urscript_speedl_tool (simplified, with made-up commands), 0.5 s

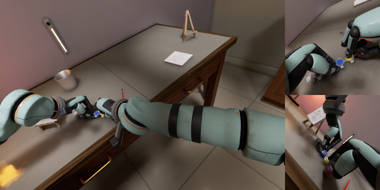R -207 344 292, -43 84 34, -66 -55 51, 0, tips 18 37 67, 13 49 107, 5 37 62. L -257 352 303, 29 96 -1, -4 0 -100, 0, tips 12 -34 105, 14 -43 105, 6 -37 57. Camera 365, -14 69 71, 98 20 0

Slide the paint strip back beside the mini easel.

right: speedl(in_tool([-0.003, 0.026, -0.040, 0.00, 0.00, 0.00]), a=5)
right: rq_move(255)
right: set_thumb([0.000, 0.000, 0.000])
right: set_index([0.001, -0.006, -0.002])
right: set_middle([0.000, 0.000, 0.000])
left: speedl(in_tool([-0.001, -0.002, 0.001, 0.00, 0.00, 0.00]), a=5)
left: rq_move(255)
left: set_thumb([0.000, 0.000, 0.000])
left: set_index([0.000, 0.000, 0.000])
left: set_middle([0.000, 0.000, 0.000])
